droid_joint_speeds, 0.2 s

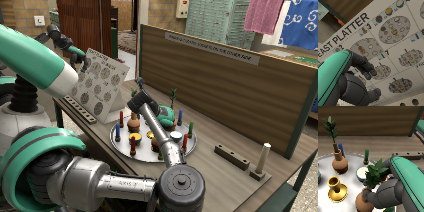R joints 108 57 -79 130 -123 79 -70, 524 -93 144, 24 46 -86, 91 -42 3, 7, tips 15 36 124, 24 56 126, 7 59 126, -10 40 66, -21 39 59. L joints 116 96 -69 111 87 -87 20, 449 459 210, -1 1 -100, -99 -12 1, 25, tips 15 -27 124, 23 -67 126, 7 -67 125, -10 -40 66, -22 -39 60. Torso joints 154. Base. Camera -29 -672 620, 61 65 -45, 75 -65 7

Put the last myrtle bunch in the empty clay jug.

[0.01, 0.00, 0.01, 0.00, 0.02, 0.00, -0.01, 0.94, 0.000, -0.001, -0.001, 0.000, -0.010, 0.000, 0.000, 0.003, -0.001, 0.000, 0.000, 0.000, 0.000, 0.000, 0.000, 0.00, 0.00, 0.00, 0.00, 0.00, 0.00, 0.00, 0.73, 0.000, 0.000, 0.000, 0.000, 0.000, 0.000, 0.000, 0.000, 0.000, 0.000, 0.000, 0.000, 0.000, 0.000, 0.000, 0.000, 0.000, 0.000, 0.00]
